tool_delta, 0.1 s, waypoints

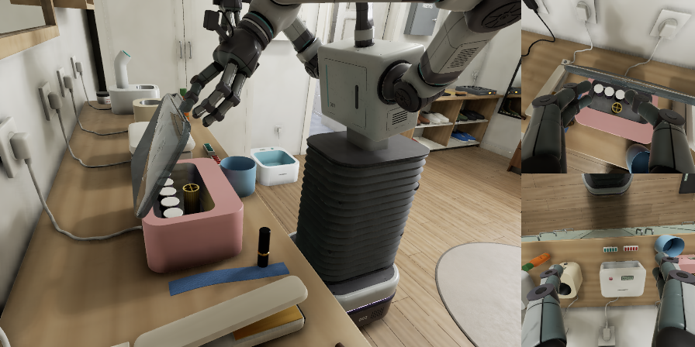R -87 71 949, 0 100 0, 38 0 -93, 126, tips 0 -75 146, 12 74 147, -12 74 147. L -97 136 497, -54 72 -42, -59 3 81, 47, tips 0 33 145, 12 -31 147, -12 -31 147. Camera 392, 3 45 89, 100 -6 0

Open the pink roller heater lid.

R500500500500500500500 L546511515500493496492t500492499i500507499m500507499
